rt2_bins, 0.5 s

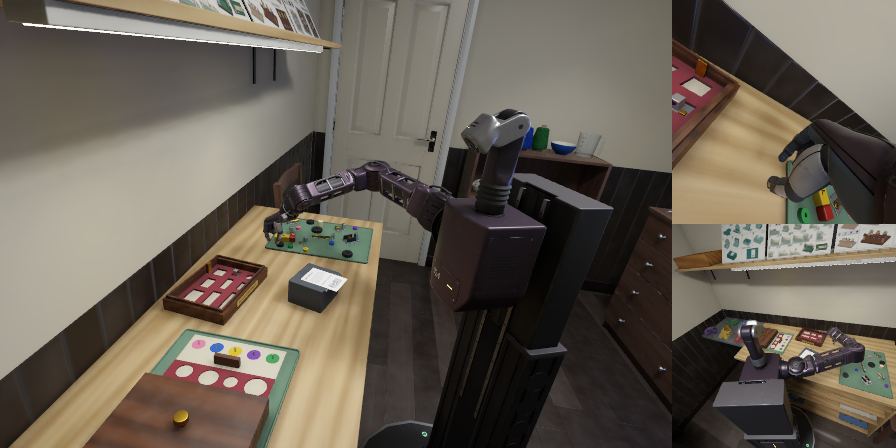R 473 -492 79, 1 -1 -100, 71 -71 1, 12, tips 12 22 104, 13 57 105, 6 37 61, -9 34 53, -18 33 49. Base. Camera 583 670 669, -25 -88 -41, -97 23 8

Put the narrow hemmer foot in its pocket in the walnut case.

0 57 66 127 128 129 96 217 128 128 128 128 128 128 128 128 129 128 128 130 128 127 130 128 128 128
